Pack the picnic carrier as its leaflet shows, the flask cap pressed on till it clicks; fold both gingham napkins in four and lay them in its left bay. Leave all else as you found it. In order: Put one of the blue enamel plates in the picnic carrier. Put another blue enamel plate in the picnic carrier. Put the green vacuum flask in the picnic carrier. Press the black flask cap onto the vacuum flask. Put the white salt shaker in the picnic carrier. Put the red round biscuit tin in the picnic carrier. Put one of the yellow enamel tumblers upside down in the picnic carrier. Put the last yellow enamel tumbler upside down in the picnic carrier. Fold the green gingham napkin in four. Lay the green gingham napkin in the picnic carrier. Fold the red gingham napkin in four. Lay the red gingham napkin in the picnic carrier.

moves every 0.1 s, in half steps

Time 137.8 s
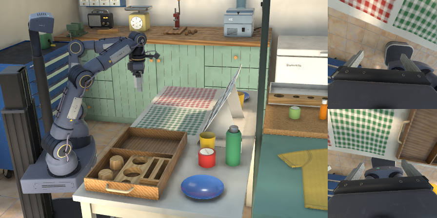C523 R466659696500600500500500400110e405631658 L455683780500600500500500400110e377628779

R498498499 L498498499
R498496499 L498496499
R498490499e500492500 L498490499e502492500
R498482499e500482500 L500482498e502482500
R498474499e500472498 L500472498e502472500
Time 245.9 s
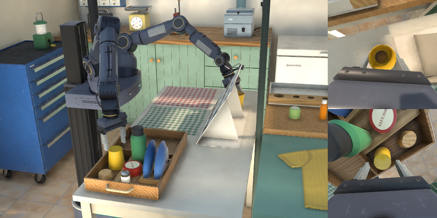C523 R444688603502600498428500431076e439579664 L596700753538588473442500419069e519606808

L499498502500500500490
L499498502500500500490
L499498502500500498490
hold
L499498502500500500500
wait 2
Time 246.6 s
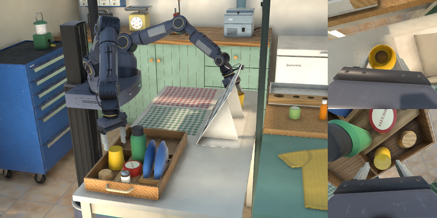C523 R444688603502600498428500431076e439579664 L596700753538588473442500419069e519606808

hold
R509480518504498499504 L497474503
R522464538511496495500 L489446505
R544456567520492491500 L468418510
R558462593530488486500e500478525 L444406516496500501500
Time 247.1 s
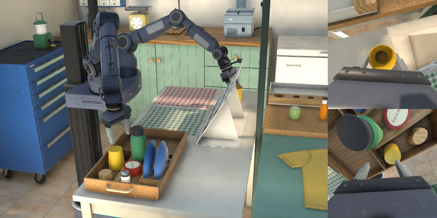C523 R451681613506599509431511428080e438575668 L592688755538588472442500419069e516598809

R571466612539486484500 L421398516488498503500
R575472619543486483500 L408406513480494509500
R576472623545486481500 L400424502465492515500
R576474621545484481500 L401448492450490521500
R578472623544484479500 L405466485442488523500
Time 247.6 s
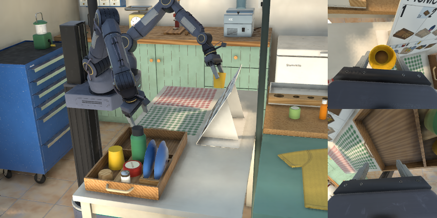C523 R470674643517587546446548431080e438572671 L568669755532580450449470419069e504578827

R578472623544486479500 L412476479440486523500
R576470621544488479500 L416480478442486525500
R573470618542488477500 L418478479442488525500
R574470615541490475500e526514496 L422476476442488523500
R575468617543490475500 L423476474440490525500
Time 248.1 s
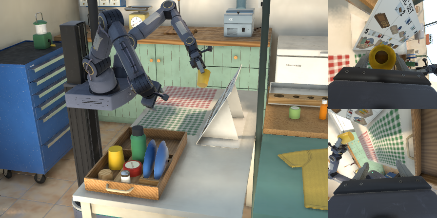C523 R490667674525559577465580451080e441574671 L547664748526552418469424442069e504592856

R574468615541492473500 L427472471441492527500
R573470612541494473500 L428470469441494527500
R571468610541494473500 L429468464443496529500
R571468610541494473500 L433468461443498529500
R568468605539496474500 L442472467452500524500
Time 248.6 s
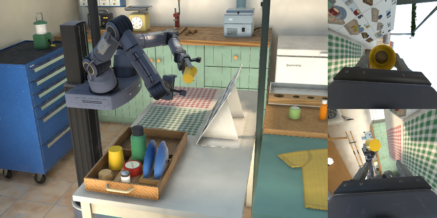C523 R508658704528521594488598482080e450581668 L529657739522511403494401487069e506637873

R560472592535496477500 L457478476464500519500
R546478569526496481500e541538500 L474486486480500511500
R530486546517498487500
R514492523509500494500
hold
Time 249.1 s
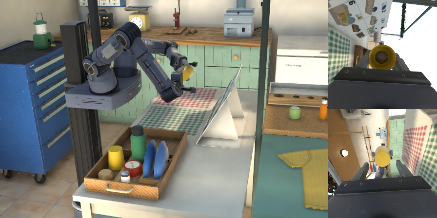C523 R517654717527500596500600500080e458589668 L525655736521501402500400500069e503655871

hold
R498500500
L498498500498500500500
hold
R498500500
hold
R496500499
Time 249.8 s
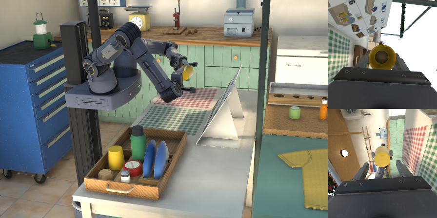C523 R517655717527500596500600500080e458589668 L525655736521500402500400500069e503656871

hold
hold
hold
R505498519
R511498536502500500500
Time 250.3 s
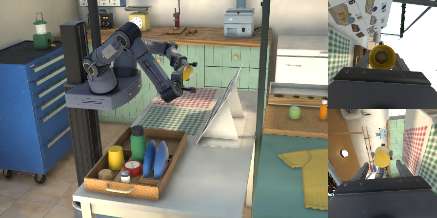C523 R518655719527500596500600500080e458589668 L525655736521500402500400500069e503656871

R515500550
R513500552
R512498547
R507498535
R504498517
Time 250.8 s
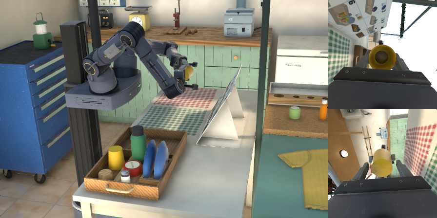C523 R521655731527499596500600501080e462590671 L525655736521500402500400500069e503656871

hold
R498498500
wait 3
R498500500500500500460
R498500500500500500460
R498498500500500498460
hold
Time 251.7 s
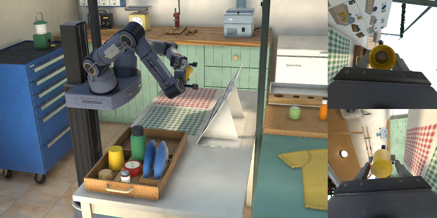C523 R521655731527499596500600500066e462590671 L525655736521500402500400500069e503656871

R496498501500500500460
R496500501500500500490
R498500500500500500490
R498500500500500500490
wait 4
L498498500500500498519
hold
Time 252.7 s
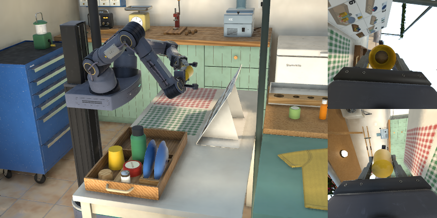C523 R521655731528499596501600501059e462590671 L525655736521500402500400500069e503656871

hold
hold
hold
hold
hold
hold
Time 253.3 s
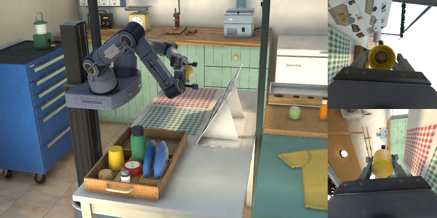C523 R521655731528499596500600500059e462590671 L525655736521500402500400500088e503656871

R492498484 L501498512
R483500465499500502500 L505498528
R466502447491502506500 L510498541
R450506434484504512500 L512498548
R433510420478504518500e453456501 L511498543
